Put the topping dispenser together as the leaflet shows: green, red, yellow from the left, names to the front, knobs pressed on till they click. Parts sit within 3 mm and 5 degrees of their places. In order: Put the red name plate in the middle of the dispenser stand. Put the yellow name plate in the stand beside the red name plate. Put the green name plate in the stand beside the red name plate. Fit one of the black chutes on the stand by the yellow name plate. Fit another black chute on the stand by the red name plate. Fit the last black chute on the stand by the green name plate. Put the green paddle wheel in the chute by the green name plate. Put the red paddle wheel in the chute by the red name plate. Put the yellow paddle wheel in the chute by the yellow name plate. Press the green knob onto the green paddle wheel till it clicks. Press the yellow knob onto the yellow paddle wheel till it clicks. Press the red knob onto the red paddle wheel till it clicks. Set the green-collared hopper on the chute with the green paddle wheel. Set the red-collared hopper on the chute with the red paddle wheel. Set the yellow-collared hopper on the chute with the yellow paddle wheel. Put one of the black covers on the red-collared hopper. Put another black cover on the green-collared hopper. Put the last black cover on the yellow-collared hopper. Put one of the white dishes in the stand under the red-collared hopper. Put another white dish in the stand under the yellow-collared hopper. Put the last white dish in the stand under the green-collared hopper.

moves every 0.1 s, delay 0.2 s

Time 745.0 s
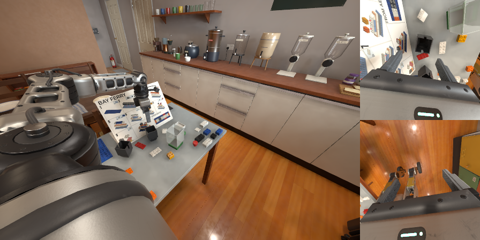C538 R586583224500600500570500429110e605529154 L453603389500600500544500410086e415535329 E545538

L501518499
L500508500
hold
hold
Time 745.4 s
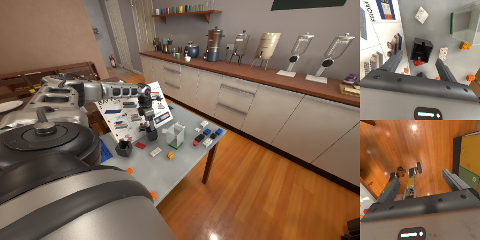C538 R586583224500600500570500429110e605529154 L455617388500600500550500413086e418537331 E545538

L500499500500499500500
hold
L500500500
hold
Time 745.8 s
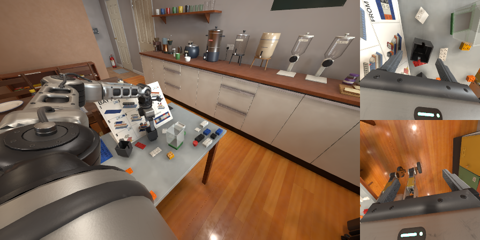C538 R586583224500600500570500429110e605529154 L455617388500600500550500414086e418538331 E545538

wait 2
L500505499
L501510499
L501518498
L500524498
L500525498
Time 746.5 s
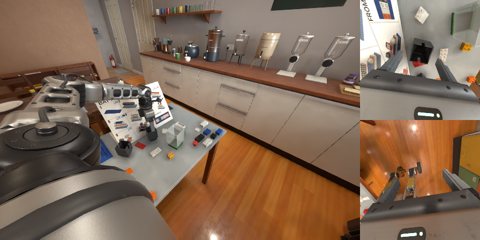C538 R586583224500600500570500429110e605529154 L456619388500600500550500414086e419538331 E545538

L500522499
L500516500
L500510500
L500505500
